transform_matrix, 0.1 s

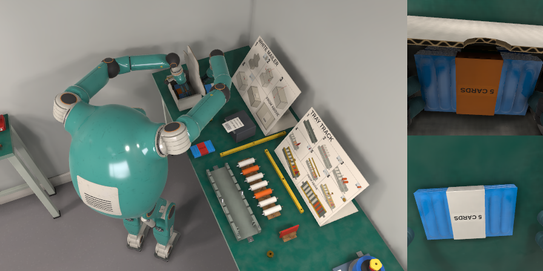R 660 -183 42, 15 11 -98, -55 84 1, 124, tips 0 -71 145, 12 70 147, -12 70 147. L 562 -51 51, 15 -14 -98, 74 67 1, 103, tips 0 62 146, 12 -59 147, -12 -58 147. Base. Camera -748 -661 1614, 55 21 -81, 34 -94 -2
right matrix: -0.825 -0.546 0.149 0.660 -0.535 0.838 0.108 -0.183 -0.183 0.010 -0.983 0.042; gripper: 0.124; thumb: 0.000 -0.071 0.145; index: 0.012 0.070 0.147; middle: -0.012 0.070 0.147
left matrix: -0.658 0.738 0.149 0.562 0.725 0.674 -0.142 -0.051 -0.205 0.014 -0.979 0.051; gripper: 0.103; thumb: 0.000 0.062 0.146; index: 0.012 -0.059 0.147; middle: -0.012 -0.058 0.147
base: 0.000 0.000 0.000

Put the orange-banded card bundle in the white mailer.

right matrix: -0.826 -0.543 0.148 0.660 -0.533 0.839 0.107 -0.184 -0.183 0.010 -0.983 0.042; gripper: 0.123; middle: -0.012 0.070 0.146
left matrix: -0.657 0.739 0.149 0.562 0.725 0.674 -0.142 -0.051 -0.205 0.015 -0.979 0.051; gripper: 0.102; thumb: 0.000 0.063 0.146; index: 0.012 -0.060 0.147; middle: -0.012 -0.059 0.147
